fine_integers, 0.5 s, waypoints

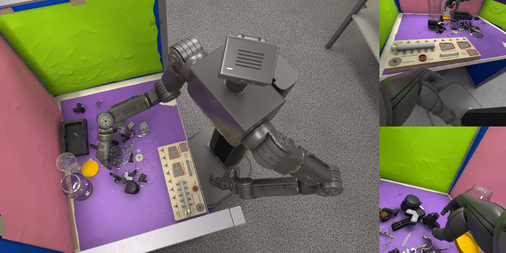R 482 -184 77, 4 45 -89, 81 51 30, 20, tips 13 17 104, 12 62 105, 5 36 63, -8 34 56, -18 33 50. L 120 127 41, -48 -49 -73, -88 30 38, 81, tips 13 10 103, 18 -89 104, 3 -90 105, -11 -90 102, -24 -88 86. Base. Camera 457 249 1385, -25 -26 -93, -79 61 4
48219,-18447,7740,-13229,-25795,-6472,2012,1262,1666,10414,1238,6240,10491,539,3635,6252,-805,3367,5570,-1825,3310,4956,12016,12678,4137,15142,-18435,1005,8060,1266,1035,10330,1773,-8904,10425,334,-8953,10525,-1055,-9012,10209,-2366,-8788,8574,0,0,0

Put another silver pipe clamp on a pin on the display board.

40072,-39271,5013,-21405,-16860,-6063,2011,1257,1682,10413,1234,6139,10538,537,3648,6184,-805,3374,5504,-1814,3305,4957,11960,12647,4152,15145,-18443,1007,8060,1263,1035,10330,1775,-8904,10426,334,-8953,10525,-1056,-9012,10210,-2366,-8787,8574,-16,-9,0
